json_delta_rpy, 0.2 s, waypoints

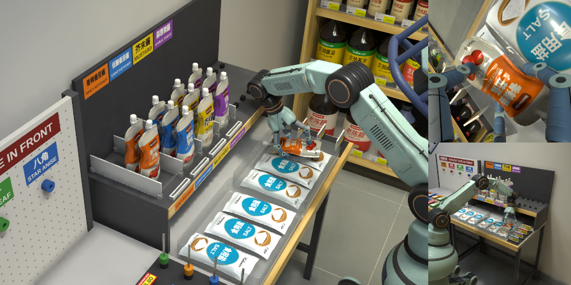R 438 -243 57, -50 -15 -85, 84 14 -52, 83, tips 0 -50 147, 42 24 147, -43 24 147. Base. Camera 9 1290 1214, 34 -72 -60, -89 -46 4

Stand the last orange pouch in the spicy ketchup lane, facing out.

{"arm": {"position": {"x": 1.4, "y": 0.4, "z": -1.0}, "grip": 0.52, "thumb": {"thumb_x": 0.0, "thumb_y": 5.0, "thumb_z": 0.0}, "index": {"index_x": -4.0, "index_y": -3.0, "index_z": 0.0}, "middle": {"middle_x": 5.0, "middle_y": -2.0, "middle_z": 0.0}}, "base": {"forward": 0.1, "left": -0.1, "turn_left": 0.0}}
